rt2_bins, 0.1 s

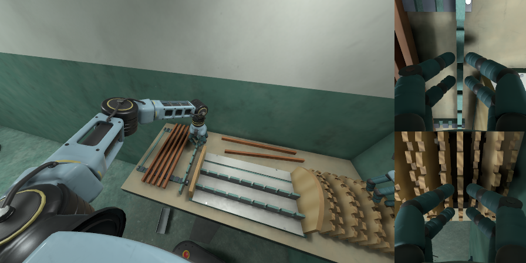R 524 -453 160, 0 0 -100, 13 -99 0, 15, tips 19 -15 131, 19 16 131, -19 16 131, -19 -16 131. L 572 227 60, 0 0 -100, 13 -99 0, 12, tips 19 14 131, 19 -14 131, -19 -14 131, -19 14 131. Base. Camera 129 33 617, 65 29 -70, 41 -91 0

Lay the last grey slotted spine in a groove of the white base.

0 128 128 128 128 128 128 222 128 128 128 128 128 128 128 128 128 128 128 128 128 128 128 128 128 128 245 128 126 128 128 129 128 128 129 128 128 127 128 128 128 128
